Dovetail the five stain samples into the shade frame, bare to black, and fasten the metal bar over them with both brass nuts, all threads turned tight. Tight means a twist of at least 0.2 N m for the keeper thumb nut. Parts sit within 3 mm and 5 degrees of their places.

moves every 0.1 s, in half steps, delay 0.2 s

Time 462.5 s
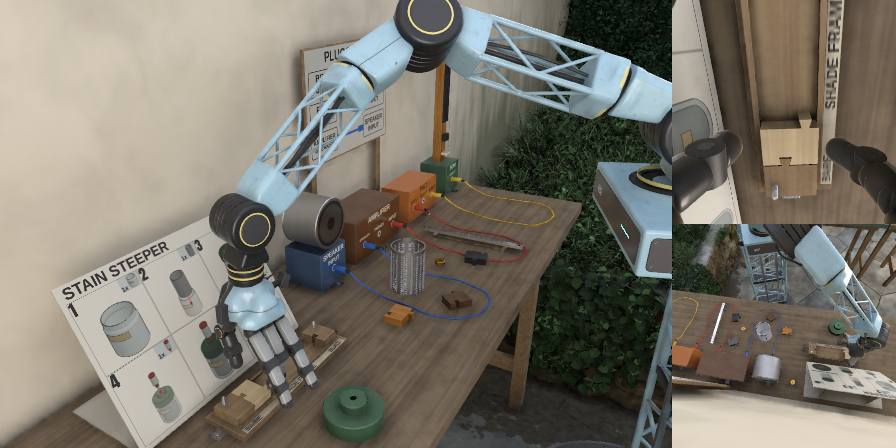C524 R457657450496600496576500435070t500453676i530614666m500546678r470611668e536522505

R537462547487532529500i500506495
R538468549486532524500t500499500r500503497
R542474551487532519500r500501499
R548478551486536514500
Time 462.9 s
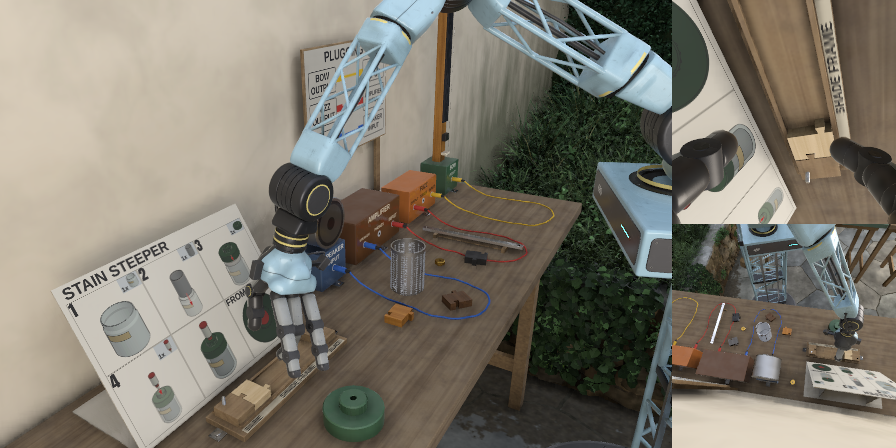C524 R464648460472596491557509418075t500450676i530623658m500548678r470624658e549498508

R560480559485544507500
R575484568483550498500
R584496573482554494500
R590510573484554493500
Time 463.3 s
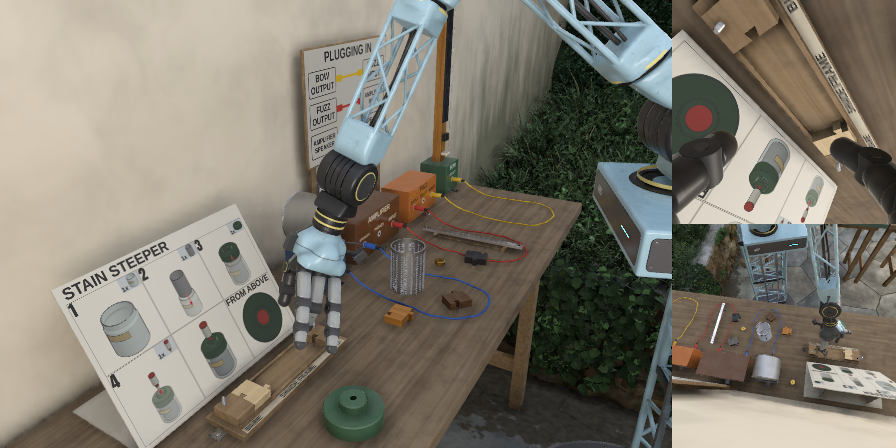C524 R476643472461591491530503405075t500450676i530624657m500548678r470625657e560482494

R592520564486552493500
R592524561487550490500
R590528561490544482500
R584532560493538472500
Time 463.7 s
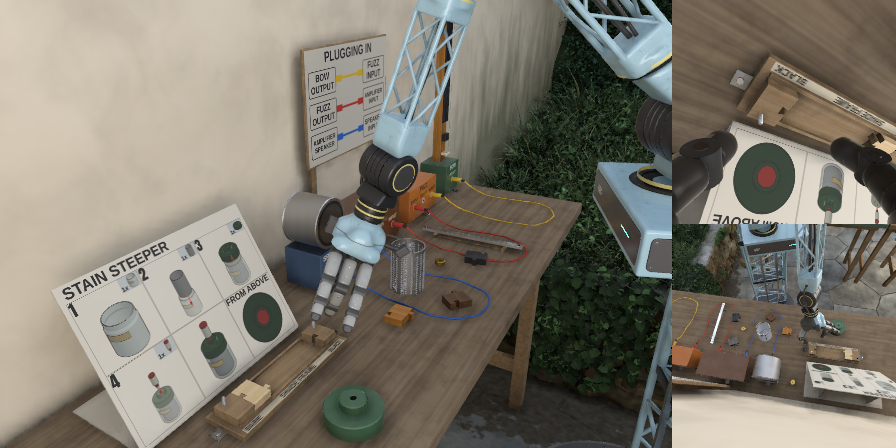C524 R496645487461592494490490401075t500450676i530624657m500548678r470625657e566475489

R572532549494530468500
R560528541497524469500e498514588
R556526536497520469500e495518575
R554526533497518471500e494522568
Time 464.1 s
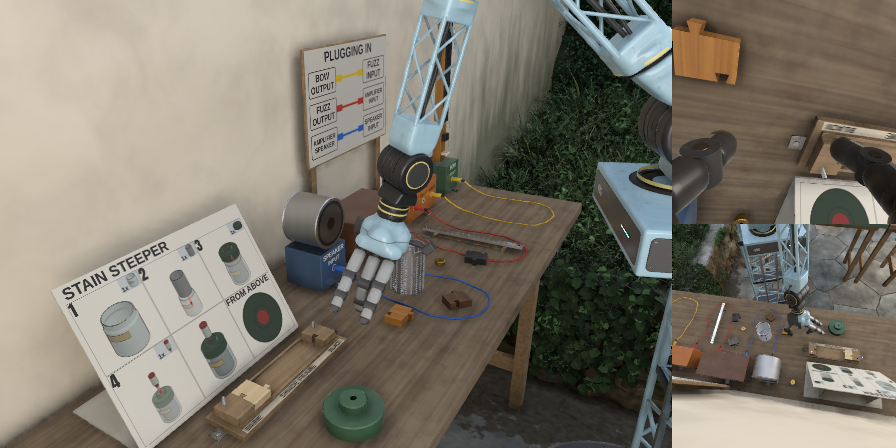C524 R513652498478597497462489408075t500450676i530624657m500548678r470625657e567475501

R554528536498516476500e492524559
R544528531499510483500e491520542
R531522521498506491500e492516525
R516514510499504496500
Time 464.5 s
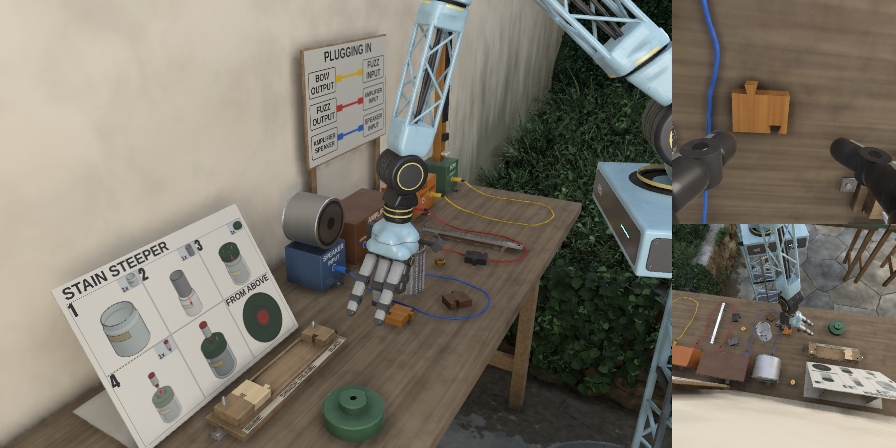C524 R525658506496600498449496414075t500450676i530624657m500548678r470625657e566478514

R507504505
R501500502
hold
hold
R500506500
